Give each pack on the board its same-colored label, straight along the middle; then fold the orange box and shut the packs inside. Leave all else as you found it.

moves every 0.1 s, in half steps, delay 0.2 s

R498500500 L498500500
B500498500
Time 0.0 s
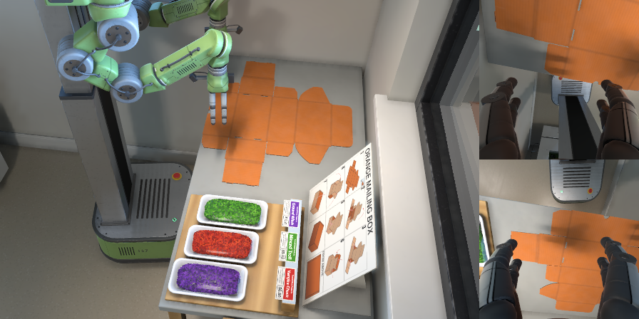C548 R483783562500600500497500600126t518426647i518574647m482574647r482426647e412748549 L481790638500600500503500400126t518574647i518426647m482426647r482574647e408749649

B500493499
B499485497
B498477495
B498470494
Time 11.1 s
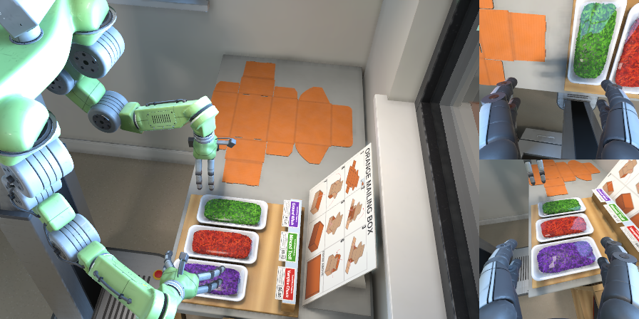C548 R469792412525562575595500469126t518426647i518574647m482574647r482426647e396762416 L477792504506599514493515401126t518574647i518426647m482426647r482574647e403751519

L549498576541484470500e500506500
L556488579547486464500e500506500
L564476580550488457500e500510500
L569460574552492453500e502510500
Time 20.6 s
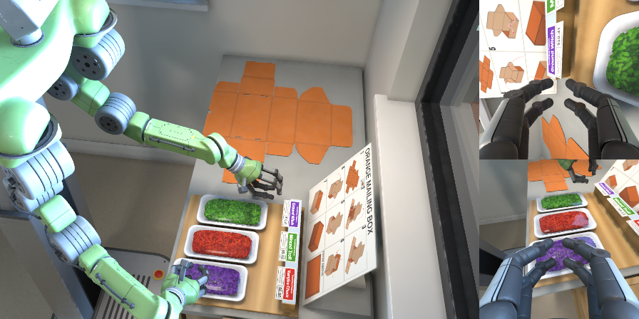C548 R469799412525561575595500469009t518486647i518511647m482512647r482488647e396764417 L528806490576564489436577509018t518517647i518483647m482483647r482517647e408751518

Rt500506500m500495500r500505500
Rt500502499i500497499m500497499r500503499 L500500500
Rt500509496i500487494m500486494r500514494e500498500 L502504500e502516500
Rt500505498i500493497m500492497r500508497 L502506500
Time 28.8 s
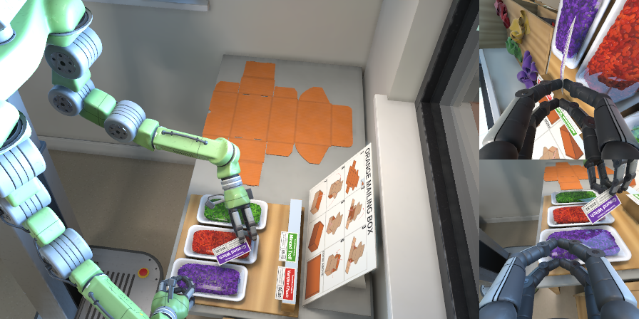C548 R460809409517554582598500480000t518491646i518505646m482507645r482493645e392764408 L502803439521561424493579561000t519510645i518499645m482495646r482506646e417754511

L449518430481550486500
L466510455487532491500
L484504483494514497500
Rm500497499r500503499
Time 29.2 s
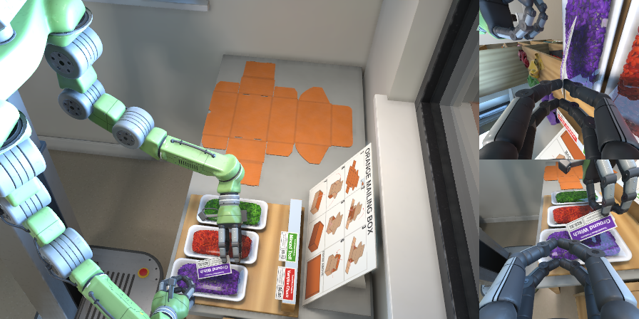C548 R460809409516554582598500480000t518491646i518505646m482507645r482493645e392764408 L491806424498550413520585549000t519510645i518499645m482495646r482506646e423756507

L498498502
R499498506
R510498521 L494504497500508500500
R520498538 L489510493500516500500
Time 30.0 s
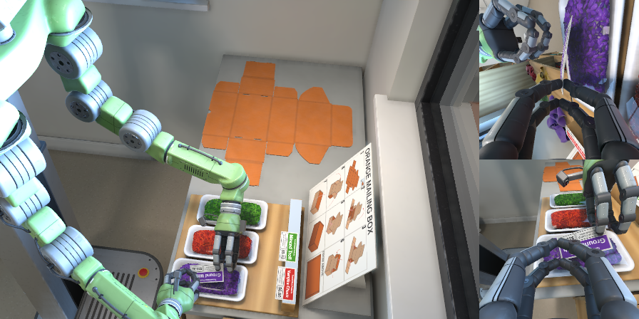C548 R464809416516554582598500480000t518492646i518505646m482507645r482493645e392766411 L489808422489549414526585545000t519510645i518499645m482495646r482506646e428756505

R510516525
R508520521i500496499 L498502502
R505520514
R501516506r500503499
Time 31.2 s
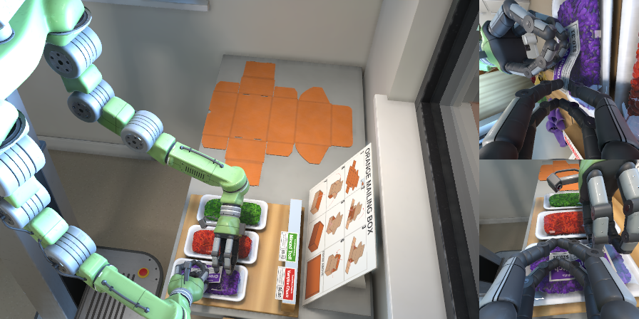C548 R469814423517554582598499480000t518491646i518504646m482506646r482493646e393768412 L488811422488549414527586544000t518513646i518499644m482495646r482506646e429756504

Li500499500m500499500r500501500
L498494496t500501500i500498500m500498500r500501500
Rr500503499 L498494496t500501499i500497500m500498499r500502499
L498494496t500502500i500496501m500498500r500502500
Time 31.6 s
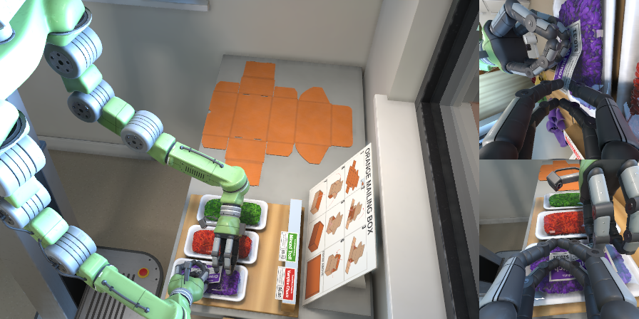C548 R469814423517554582598500480000t518491646i518504646m482506645r482493646e393768412 L488810422488549414527585545000t518515647i518499644m482493647r482508647e428756504

L498494496t500508500i500485501m500488500r500511500
L498494496t500511500i500483501m500486500r500512500
L502494496t500511500i500486501r500510500
L506496497t500508500i500492501
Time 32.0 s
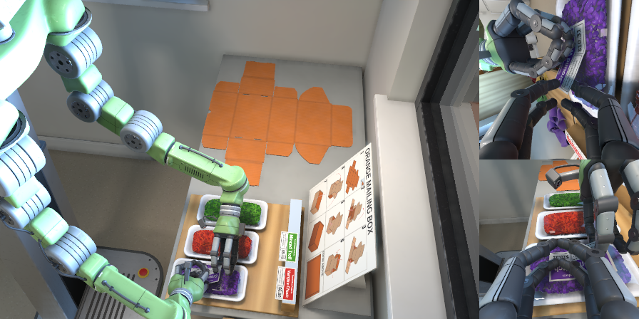C548 R469814423517554582598500480000t518491646i518504646m482506645r482493645e393768412 L488809421488549414527585545020t519523646i518487645m482484647r482516646e428756504

L512494499
L518494500t500499500i500498501r500501500
L518494498t500495500r500501500
Rm500498499 L518494500t500493500
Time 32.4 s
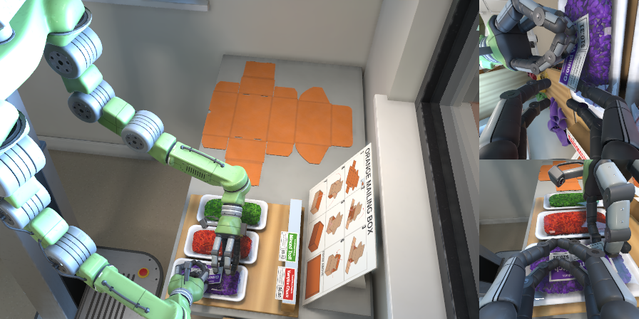C548 R469814423517554582598499480000t518491646i518504646m482506645r482493645e393768412 L490808420488549414527586544035t519530646i518479646m482478646r482521646e430755503

L515492511t500494500
R494510503 L515488527
R494508503 L507484550t500498500
R496504502 L500478570
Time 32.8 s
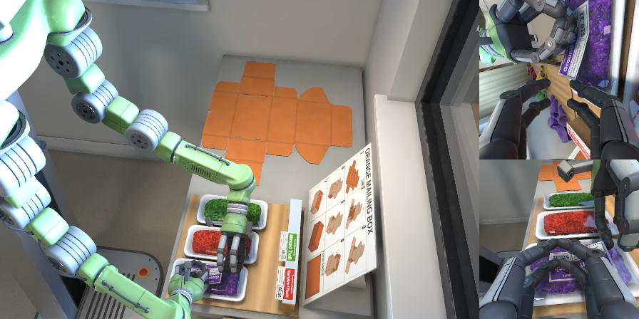C548 R469814423517554582598500480000t518491646i518504646m482506645r482493645e393768412 L494807423488549414527585545028t519522646i518478647m482478646r482522647e433754504

R500492502e500502500 L492472591e472494541
R506480499 L489470601502496502500
R526474498 L496470593507482505500
R540482496 L507476576513466511500
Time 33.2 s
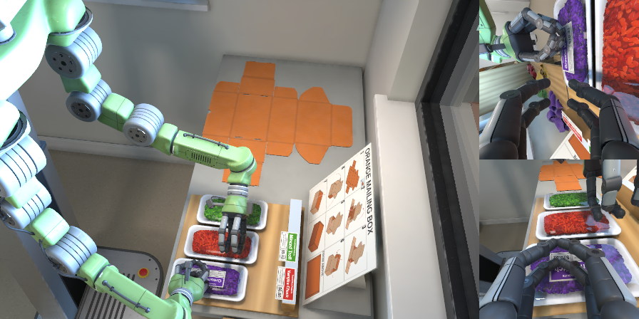C548 R469813423516554582598500480000t518491646i518504646m482507645r482493646e394769412 L493801440489550414526585546027t519521646i518478647m482478646r482522647e427753512

R538500495t500503499 L517482553517456512500
R526514496 L523490534517450514500
R512518497m500497499 L528492522515448513500
R502514500i500496499 L528492520515446511500
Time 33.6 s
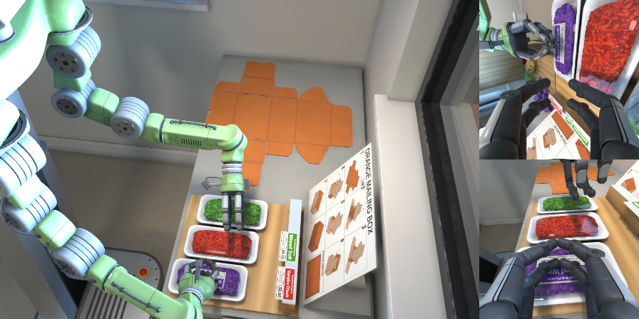C548 R477812422516554583598501481000t518492646i518505646m482507645r482493646e400767409 L497798452509559419504581559027t519521646i518478647m482478646r482522647e416753516

L526492520513444509500
R500496502 L524494522509442509500
R512484499 L526494522507442505500
R526478498 L528494520504442504500
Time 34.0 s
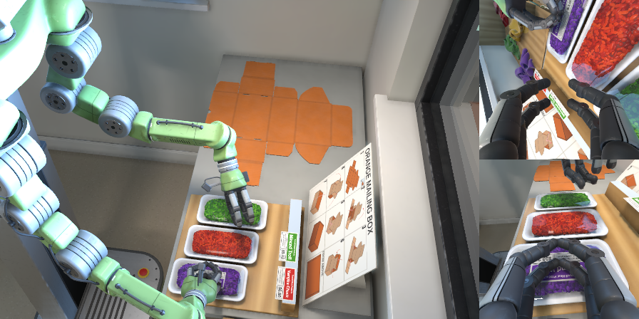C548 R477814422516554582598500480000t518492646i518505646m482507645r482493646e401767408 L504797456533567434474574562027t519521646i518478647m482478646r482522647e408752516

R536484495 L528494520502442502500
R538496495r500504499 L530494519500442500500e484502495
R528508495t500502499e521498492 L528494520498442498500e489506495
R512516499e514498495 L528494520498442496500
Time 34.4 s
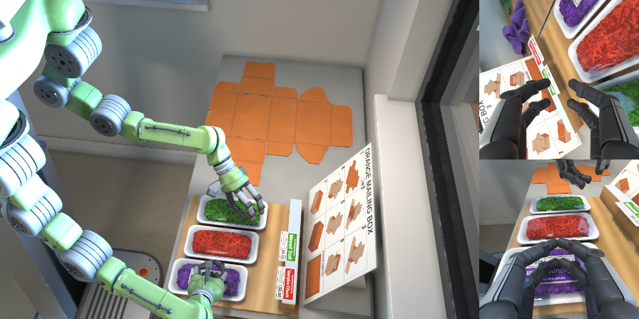C548 R484811421516554582598500481000t518492646i518504646m482507646r482493646e407765406 L511796461555569453449572547027t519521646i518478647m482478646r482522647e404751516

R502514502 L526494520495442494500
R498508500i500497498m500496499 L524494518495444492500
R496494498 L519498512495458492500
R493478495 L513498507497472494500
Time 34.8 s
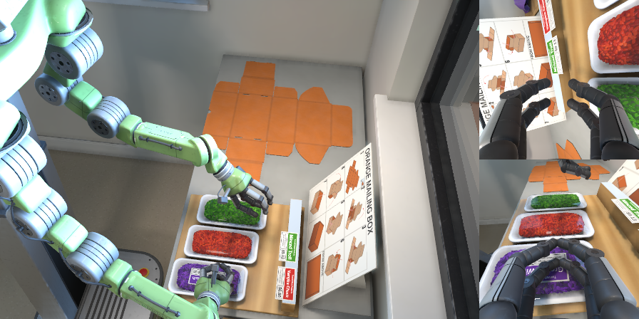C548 R486814421516554582598500480000t518491646i518504646m482507646r482494646e409765405 L517795465571566476437575522027t519521646i518478647m482478646r482522647e403752514

R490460501496500500500 L506508499500486498500
R483448514494500501500 L505518489500492498500
R474440547490498501500 L508542473500490500500
R468440569486498503500 L510556461500488500500
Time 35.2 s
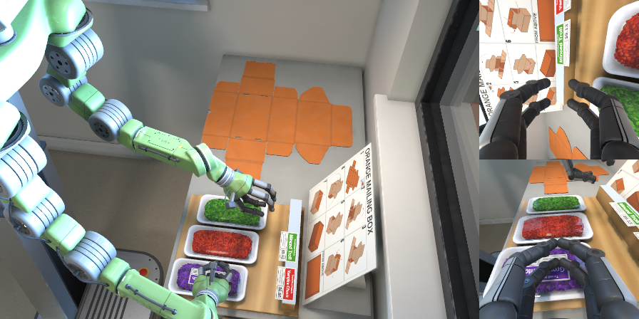C548 R484807421517556581598500480000t518491646i518505646m482507646r482494646e406764407 L520797465575564486437577512027t519521646i518478647m482478646r482522647e405753512

R477460554 L507542469
R488484523 L503518488
hold
L498500500500500500500
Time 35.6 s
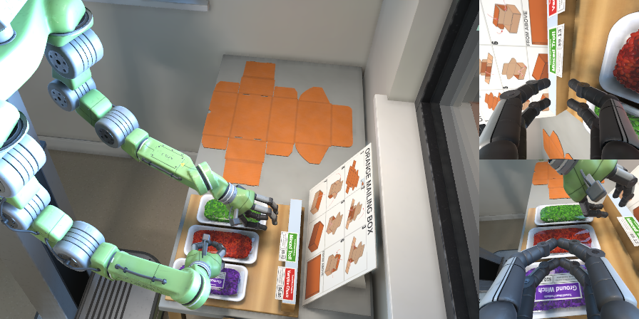C548 R480799431515562577598500480000t518491646i518505646m482507646r482494646e399764413 L522805460576564490436577509027t519521646i518478647m482478646r482522647e410755508

hold
hold
Re502488500 L512510499t500498500i500503500m500502500r500497500e515490493
L524522494i500503499e529492485
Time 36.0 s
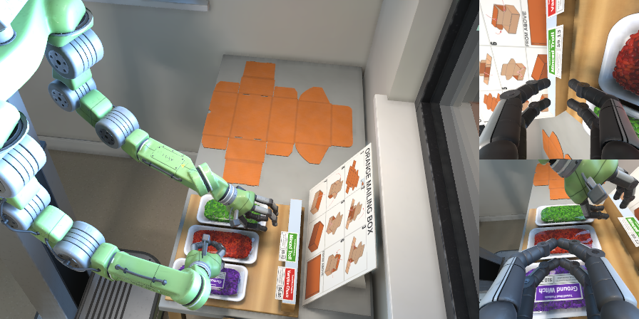C548 R480799430515561578598500481000t518491646i518505646m482507646r482494646e399764413 L522805459576564490436577509027t519521646i518478647m482478646r482522647e410755508

L531530491t500495499i500508498m500508498r500492498
L530532493t500497500i500503500m500504500r500497500
L531522493t500497499i500504499m500504499r500495499
L530516495t500500501i500499501m500499501r500501501
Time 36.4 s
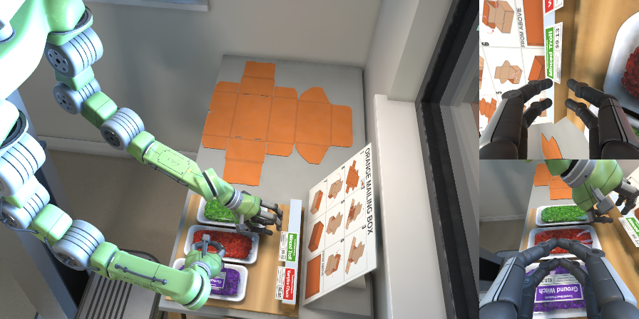C548 R480799430515561578598500481000t518491646i518505646m482507646r482494646e399763413 L528810458576564490436577509017t519517646i518484646m482484646r482516646e416754504

L530506497t500498499i500504499m500504499r500496499
Ri500496499 L526500498t500500501i500498501m500499501r500502501
L516498499
Rt500503499 Lt500501501
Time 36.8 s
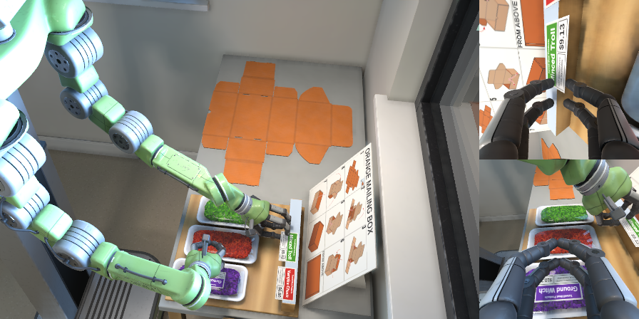C548 R480799431515561578598500481000t518491646i518505646m482507646r482494646e399763413 L534813457576564490436577509015t519516646i518486646m482485646r482514646e422754501

hold
hold
hold
hold
L498488500t500494500i500505500m500505500r500495500
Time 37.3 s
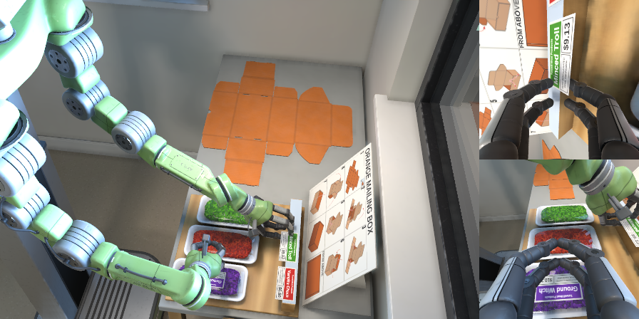C548 R480799430515561578598500481000t518492646i518504646m482507646r482494646e399763413 L535813457576564490436577509019t519517647i518483647m482483647r482517647e423753501

L498480500
L498478500t500494500i500505500m500505500r500495500
L500482502t500499499i500505500m500505500r500495500
Rt500502499 L498486504i500505500m500505500r500495500
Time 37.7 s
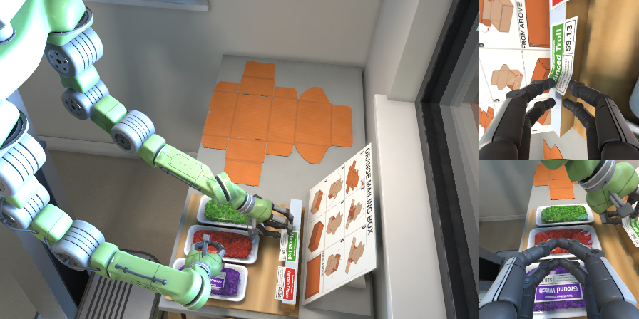C548 R480799430515561578598500481000t518492646i518504646m482507646r482494646e399763413 L534810456576564490436577509012t519515648i518487647m482488647r482512647e422753501

Li500500499m500505500r500494500
Ri500497498m500497498 L494492505i500498500m500505500r500494500
L492492503t500494498i500506498m500505498r500495498
Rr500503498 L494488501t500492497i500512496m500509495r500492495
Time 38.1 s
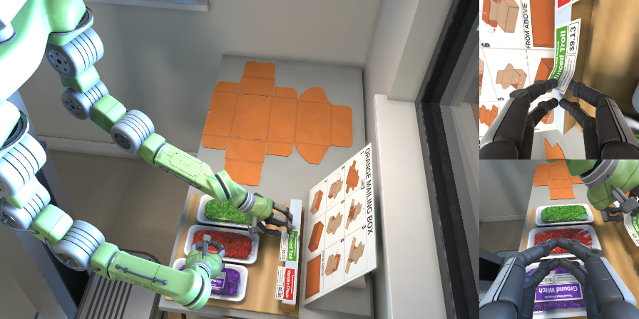C548 R480799430515561578598500481000t518491646i518504646m482507646r482494646e399763413 L534809457576564490436577509010t519515647i518489646m482493647r482507647e422752502

Rm500497499 L496482500t500492497i500512495m500510494r500491494
Rr500503499 L494470505500504500500t500497499i500504498m500505497r500495497
L489462509500510502500i500503500m500506498r500494498
L480466520503528506500t500498500i500503499
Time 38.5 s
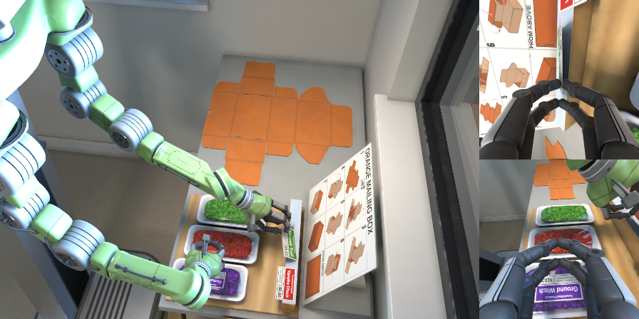C548 R480799430515561578598500481000t518491646i518505646m482507646r482494645e399763413 L534805457576564489436577509000t519509645i518496644m482494646r482506646e420752502

L475478530505544508500t500497499i500505498m500507497r500492497
R498498502 L471486535505554506500t500495498i500506497m500509496r500491496
R498498504 L471494535505556506500t500494498i500508496m500511495r500489495
R499502512 L473498535504556504500t500494497i500509495m500512494r500488494
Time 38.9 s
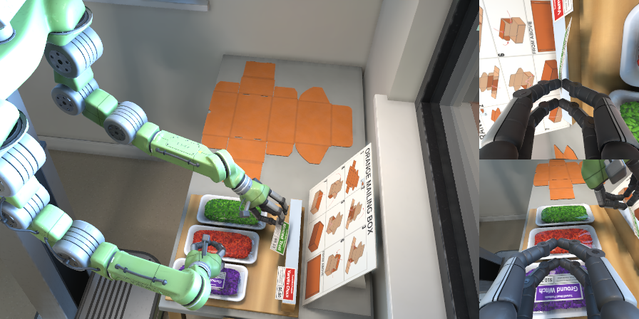C548 R480799431515561578598500481000t518491646i518505646m482507646r482494646e399763413 L529800461568568472438574528000t519509645i518496645m482494646r482506646e416749509

R498506526m500496499 L473500535502558502500t500493497i500511495m500514493r500486493
R495512555504500498500 L471504535498558498500t500492496i500512494r500485492
R491514579506500497500 L471504535496558496500m500515492
R488518591506500497500i500496499 L471506535495558494500
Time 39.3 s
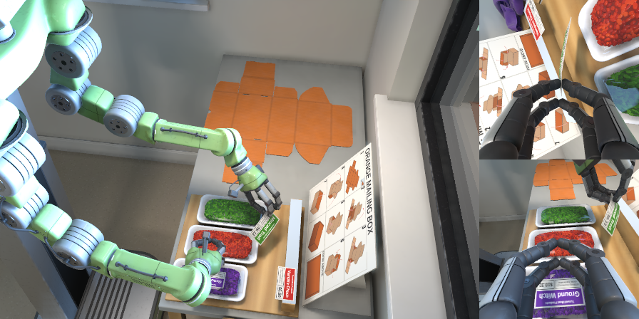C548 R480800436515561578598500481000t518491646i518505646m482507646r482494646e398764414 L523800467551569449454572551000t519508645i518497645m482495646r482506646e415750515

R491518593506500497500 L471508535493558493500m500515493
R491520593508500499500t500503499 L471512533491558491500
R492520589508500499500 L473514533489556489500
R493524575 L473516533487554487500
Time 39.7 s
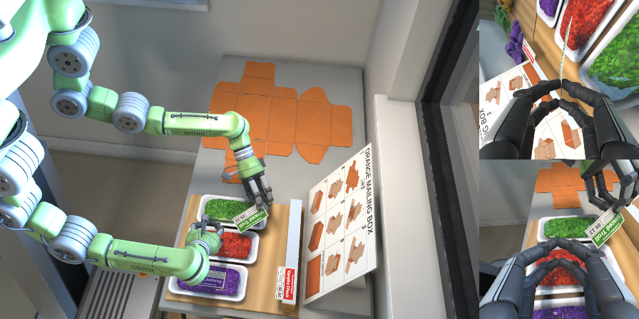C548 R478804455515557581598500481000t518491646i518504646m482506646r482493646e393767420 L516802473530564429481577561000t519508645i518497645m482495646r482505646e421751520

R495526559504500498500 L473518533485554487500
R497518532 L471518531483554486500
L473516529483550486500
L482510520489530491500
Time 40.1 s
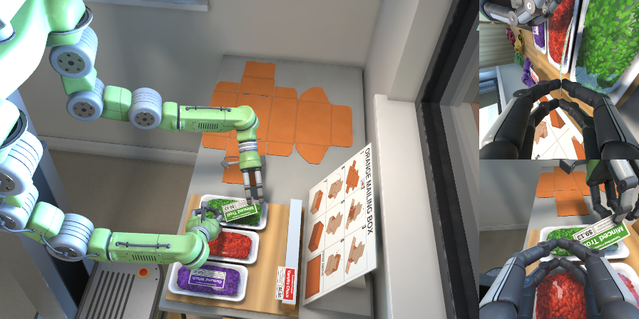C548 R478809468515555582598500481000t518492646i518504646m482506646r482493646e391769422 L510805480506554416511583554000t519508645i518497645m482495646r482505646e432751525

Rt500502499 L493502507496512496500
hold
hold
hold
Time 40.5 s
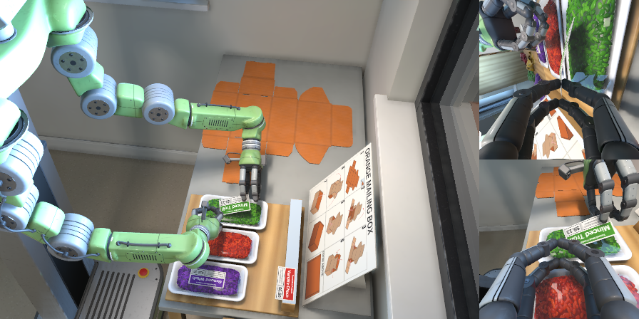C548 R478809468516555582598500481000t518491646i518504646m482506646r482493646e391769422 L508807482497549413522585547000t519508645i518497645m482495646r482505646e438750527

hold
hold
R500498498
hold
hold
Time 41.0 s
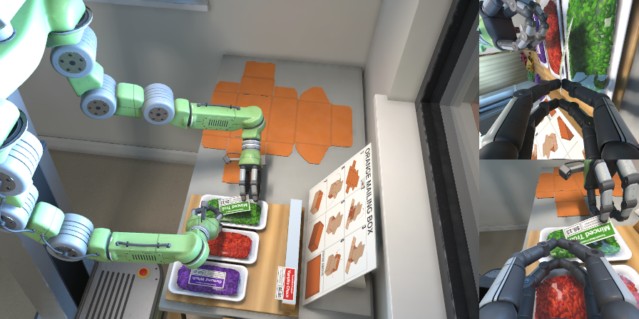C548 R478809468516555582598500481000t518491646i518504646m482506646r482493646e391769422 L508807482497549413522585547000t519508645i518497645m482495646r482505646e438750527

hold
R508498519 L494506501500508500500
R520498538 L492512503500514500500
R527496550 L494514503500512500500
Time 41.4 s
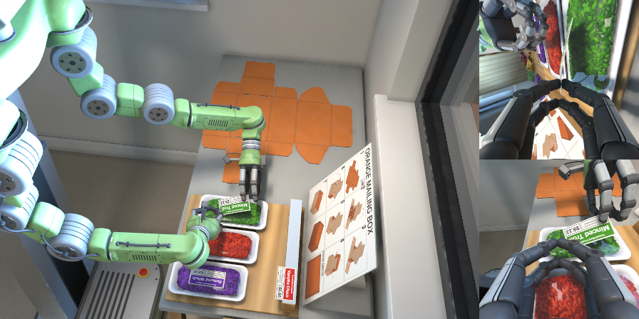C548 R478809469516555582598500481000t518491646i518504646m482506646r482493646e392769422 L508807482495549413523585547000t519508645i518497645m482495646r482505646e439750527

R526498548 L496514502500506500500
R520504542500502500500 L496514500
R515510533 L498510500
R510516525e511498505 L496506498e502510500
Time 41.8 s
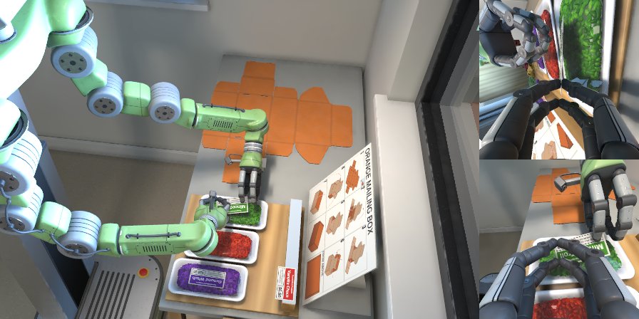C548 R484809478516555582598500481000t518491646i518504646m482506646r482493646e397768424 L507810483490549413525586545000t519508645i518497645m482495646r482505646e443749528

R508520519e508496503 Le500510498
R505518512
R500516504
R498518500
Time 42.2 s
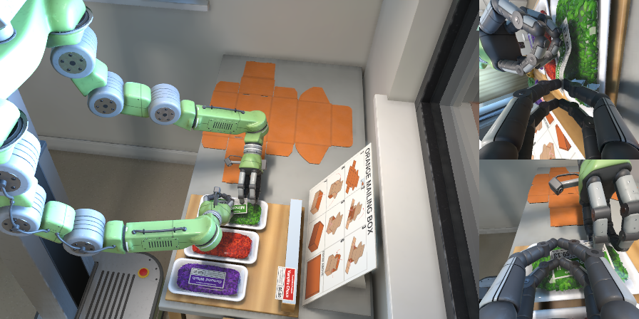C548 R486813483516555582598500481000t518491646i518504646m482507646r482494646e400768425 L507811482490549413525586545000t519509645i518497644m482495646r482505646e442751528

R496520498i500497498
hold
Lt500489495i500510495
L504500498502500500500
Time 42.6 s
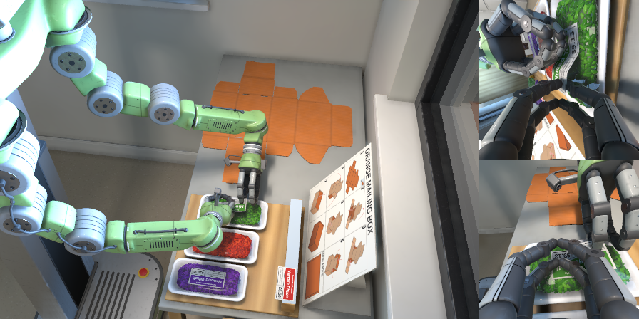C548 R487814483517554582598499481000t518491646i518504646m482506646r482493646e401768425 L506811483490549413526586545000t519510646i518497644m482495646r482505646e443751528

Rm500497499 L502498498
hold
L500498498500500500500
hold
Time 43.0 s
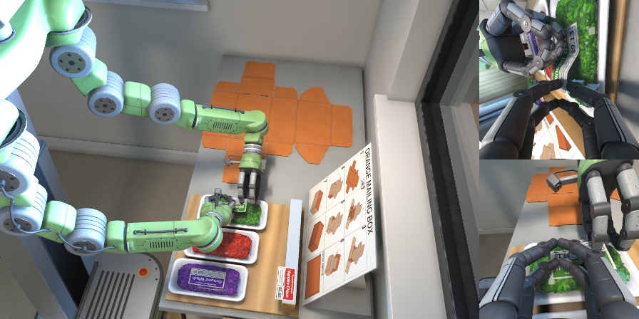C548 R487814483517554582598499480000t518491646i518504646m482506646r482493646e401768425 L507811483490549414526585546000t519510646i518497644m482495646r482505646e443750528

hold
L500496498t500491497i500507497m500511495r500488495
R494518499 L500494498t500497499i500502499m500504498r500496498
L500494496t500501500i500499500m500499500r500501500
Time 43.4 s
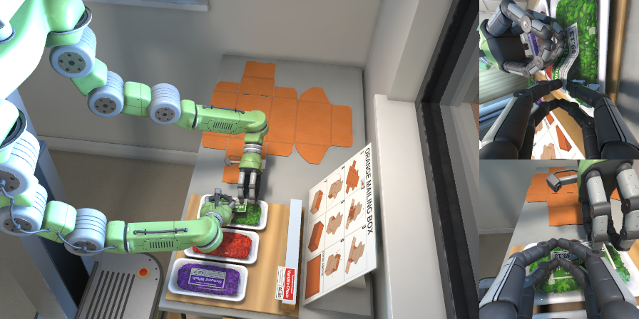C548 R487814483517554582598499480000t518491646i518504646m482506646r482493646e401768425 L507811482490549413526585545000t519510646i518497644m482495646r482506646e443750528

L500494496i500499500m500499500r500501500
L500496496t500502500i500498500m500498500r500502500
L498496496t500502499i500497500
L497496494t500505500i500491501m500493500r500507500
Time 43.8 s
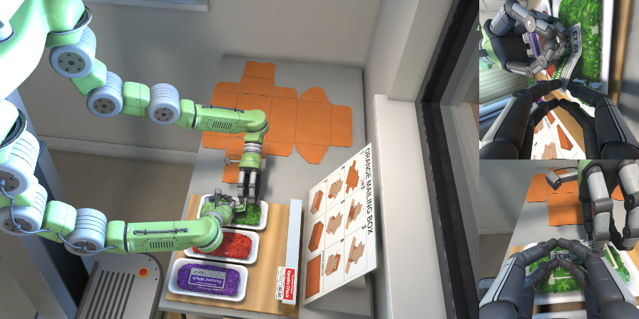C548 R487814483517554582598499480000t518491646i518504646m482506646r482493646e401768425 L507810482490549414526585545001t519513646i518496644m482493646r482508646e442750527

Rm500498499 L498496496t500511500i500486502m500487500r500513500
L502494496t500513501i500487502
L506494497t499511500i500491501
L514494499
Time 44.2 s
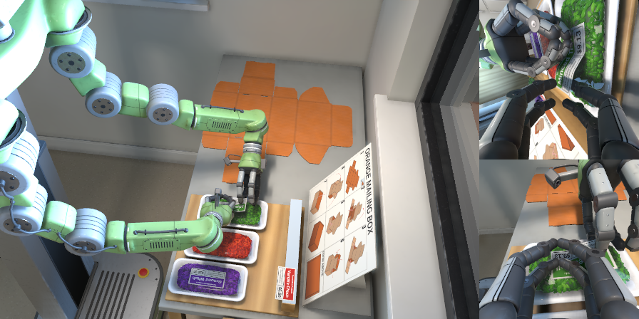C548 R487814483517554582598499480000t518491646i518504646m482506645r482493646e401768425 L506809481490549414526585545024t519523646i518484646m482482646r482518646e442750527

L516494499
L520492498t500499500i500498500
L518494498t500494500
L517492508t500493500
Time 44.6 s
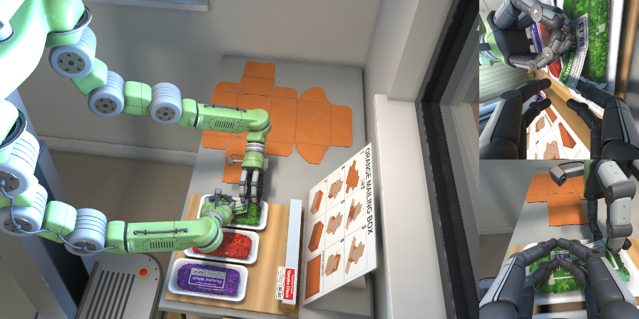C548 R487814483517554582598499480000t518491646i518504646m482506645r482493645e401768425 L509808481490549413526585545034t518529646i518479646m482479646r482521646e445749527

Rt500503499e498500500 L512490521e511498511
R492516499e500498500 L506486544e504502520
R492512499 L502480566e503496530
R494500499i500496499m500497499 L494474587
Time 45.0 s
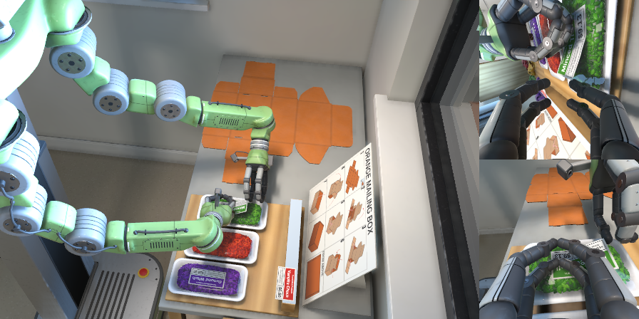C548 R487814483517554582598499480000t518492646i518505646m482506645r482493645e401767425 L512806485490549414526585545028t518522646i518478646m482479646r482521646e447748529

R500486498 L489470599500498500500
R518480496 L497470597504486504500
R538478495 L510470587509472509500
R539494492 L524478562513460511500
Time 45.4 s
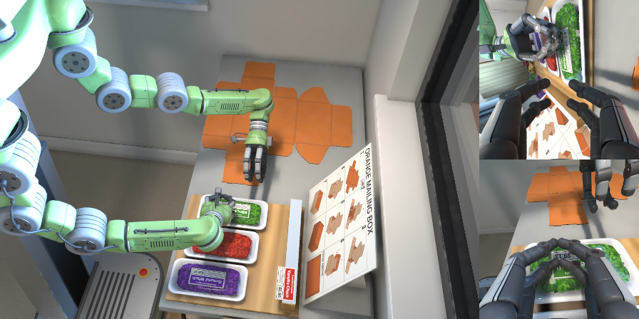C548 R488812483516555582598500481000t518492646i518505646m482507646r482494646e402767425 L512801504493550414523585547028t518522646i518478646m482479646r482521646e446745538

R531506493t500502499 L536484543515452513500
R516516495 L539490531513448513500
R506516495 L541488528509446511500
R498514498 L541490528507444509500
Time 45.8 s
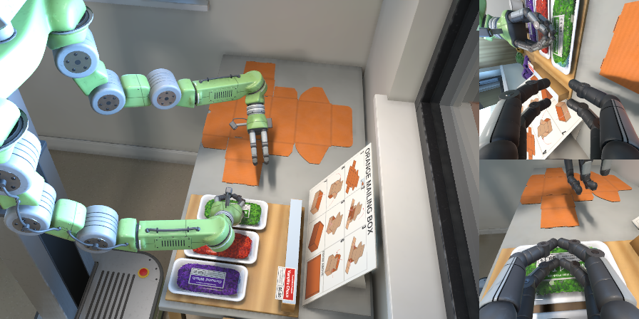C548 R495813482516555582598500481000t518491646i518504646m482507646r482494646e409765425 L520798515515558420498581559028t518522646i518478646m482479646r482521646e439746539

L541488530505444510500
R498496498 L541490530503444508500
R502488498 L543492528501444506500
R522480496 L538494523500450504500
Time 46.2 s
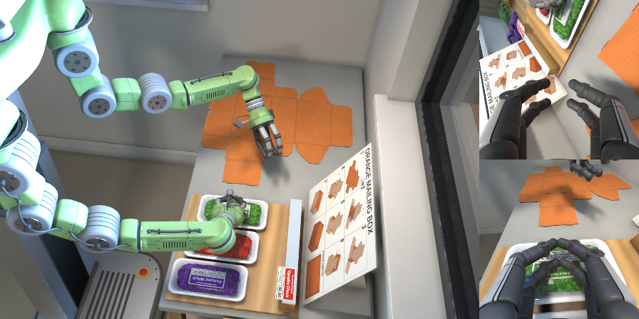C548 R495814481516555582598500481000t518491646i518504646m482507646r482494646e409765425 L529796522540563433470578555028t518522646i518478646m482479646r482521646e432749537

R536480495 L528492520500460502500
R530486495 L515494511500476500500
hold
R498498498
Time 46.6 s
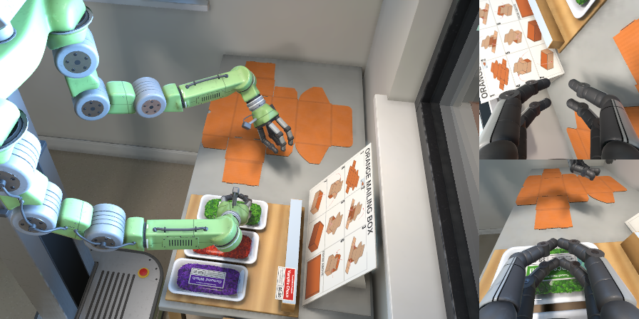C548 R501811481516555582598500481000t518491646i518504646m482507646r482494646e415762425 L536795527555564446454577544028t518522646i518478646m482479646r482521646e429751535

hold
hold
hold
L498500496
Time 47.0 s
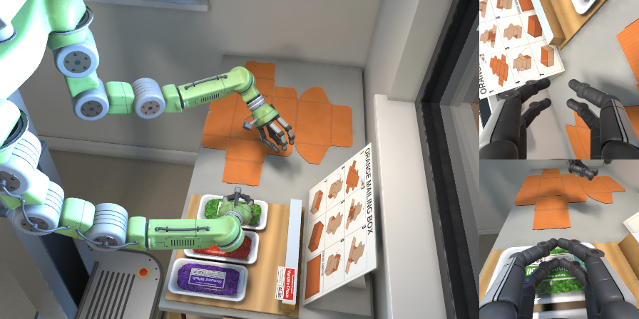C548 R501811481516555582598500481000t518491646i518504646m482507646r482494646e415762425 L536795527556564447454577544028t518522646i518478646m482479646r482521646e429751535

L497500494
hold
hold
hold
R510506497
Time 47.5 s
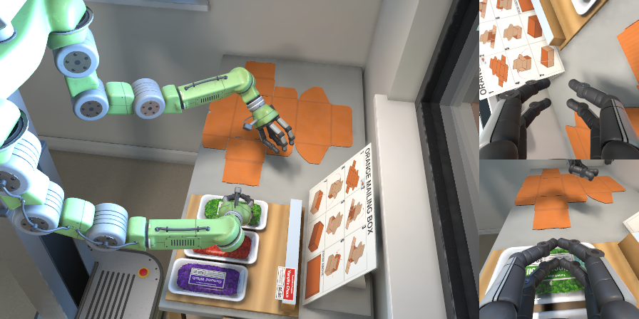C548 R501811481516555582598500481000t518491646i518504646m482507646r482494646e415762425 L536795526556564447454577544028t518522646i518478646m482479646r482521646e428751534

R520512496
R518516496
R506516497
R498512498
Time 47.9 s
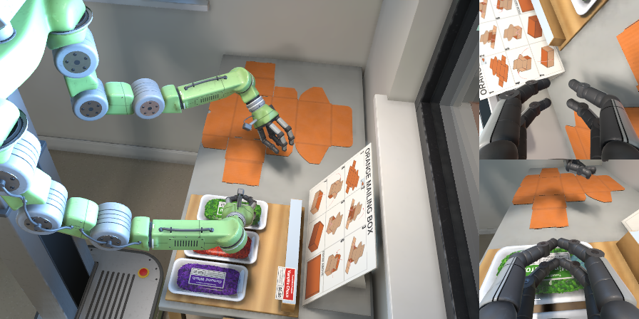C548 R504813480516555582598500481000t518491646i518504646m482507646r482494646e418761425 L536795526556564447454577544028t518522646i518478646m482479646r482521646e428751534

hold
R493494495
R493482489
R490466477 L497500488500498500500
